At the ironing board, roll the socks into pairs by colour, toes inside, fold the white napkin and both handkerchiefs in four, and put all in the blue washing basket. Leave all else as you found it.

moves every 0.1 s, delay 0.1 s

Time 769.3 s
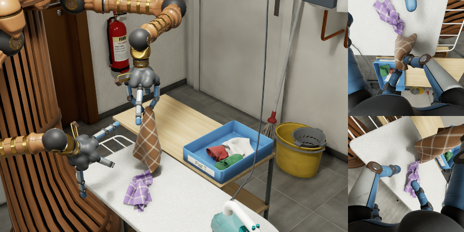C531 R424766623543571556579500439045t500468678i646500657m500532679r354500657e289723590 L462732659500600491400501508000t500505676i639500661m500488678r360500660e493666764

hold
hold
hold
hold
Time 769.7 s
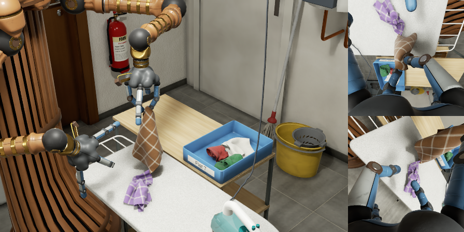C531 R424766623543571556579500439045t500468678i646500657m500532679r354500657e289723590 L462732659500600491400501508000t500505676i639500661m500488678r360500660e493666764

hold
hold
hold
hold
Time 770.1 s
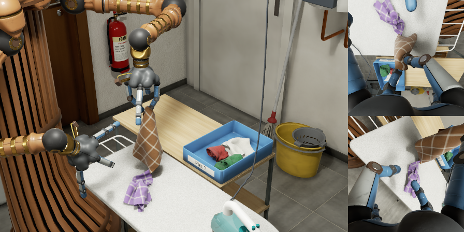C531 R424766623543571556579500439045t500468678i646500657m500532679r354500657e289723590 L462732659500600491400501508000t500505676i639500661m500488678r360500660e493666764

hold
hold
hold
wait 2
R499499501e502495495 L499499501500501500500
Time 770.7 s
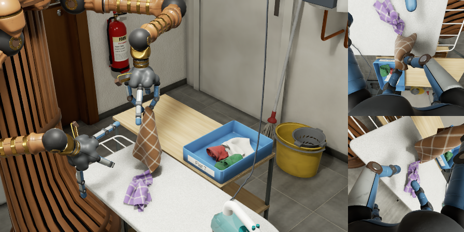C531 R424766623543571556579500439045t500468678i646500657m500532679r354500657e289723590 L462732659500600491400501508000t500505676i639500661m500488678r360500660e493666764

R499499499500499500500e502489490 L499499501500504500500
R500499496500498500500e505487488 L499499501500508500500
R501498494500498500500e506487487 L499499501501511500500
R502498493500497500500e508491489 L500499501501514500500
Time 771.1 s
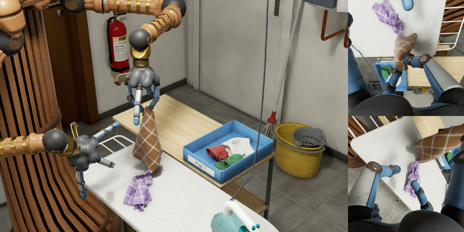C531 R424766621542571557580500441045t500468678i646500657m500532679r354500657e290717586 L462732658499600492401500517000t500505676i639500661m500488678r360500660e493666764

R502499492500496500500e510496492 L500499501501516500500
R503499493500496499500e510498493 L500499501501516499500
R503498493500497499500e511498493 L499499501501516499500
R504498492499497500500e513497492 L499499501501517499500
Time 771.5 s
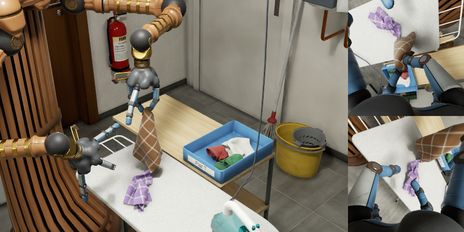C531 R425766617539570559584500445045t500468678i646500657m500532679r354500657e294715582 L462732658498600494409501540000t500505676i639500661m500488678r360500660e493665762

R504499492499496500500 L499499501501517500500
R505499493500496500500 L499499501501516500500
R506499492500497500500 L499499501501516499500e499497494
R506499493500496500500 L499499501501517499500
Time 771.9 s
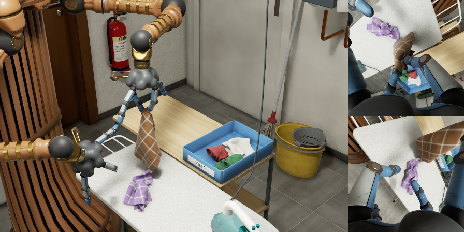C531 R427765613536570561587500450045t500468678i646500657m500532679r354500657e299714580 L462732658497600496422500563000t500505676i639500661m500488678r360500660e493664761

R506499493499496500500 L499499500501517500500
R507499493499495500500 L499499500500516500500
R508499493500494500500 L499498501500516499500e499497495
R509500493500494500500 L499499501500516499500
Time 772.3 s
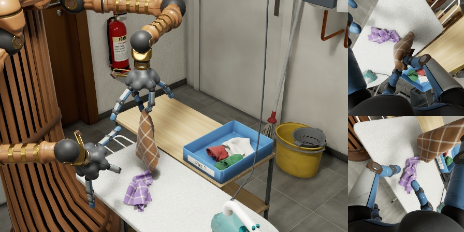C531 R430765609531571564590500457045t500468678i646500657m500532679r354500657e306713576 L462731658497600498441500581000t500506676i639500661m500488678r360500660e493663759

R510500493500494500500 L499499501500516499500
R511500494499493500500 L499499501500517499500
R511499494499493500500 L499498500500517499500
R512499494500494500500 L499498500500516499500e499497494
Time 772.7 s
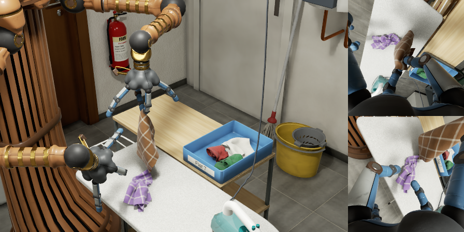C531 R435766606524571567594500466045t500468678i646500657m500532679r354500657e316711572 L462731657498600499464500593000t500506676i639500661m501488678r360500660e492663758

R512500494500494500500 L498498501500516499500
R512499494500493500500 L498498501501517499500
R512499495499493500500 L499499501501517499500
R512500496499494500500 L499500501500516499500e499499496
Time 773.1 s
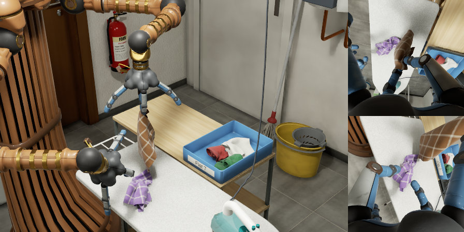C531 R440766602517570569597500476045t500468678i646500657m500532679r354500657e326710569 L462731657499600500490500599000t500506676i639500661m501488678r360500660e492662757

R511499496500494500500 L499499502500516500500
R512500496500493500500 L499499502500516500500
R513501498499493500500 L499500502500516500500
R513500499499494500500 L500499502499517500500e500497499
